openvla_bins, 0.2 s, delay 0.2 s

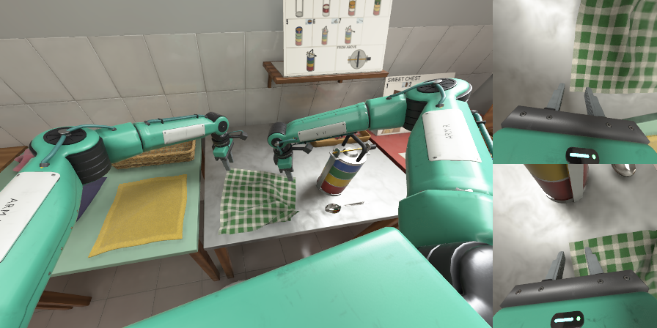R 190 43 702, 37 68 63, -21 72 -66, 40. L -75 1 734, 16 70 69, -22 71 -67, 40. Base. Camera 574, 0 -68 -73

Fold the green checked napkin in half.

130 132 133 128 127 127 93 128 133 133 128 128 126 94 128 128 128
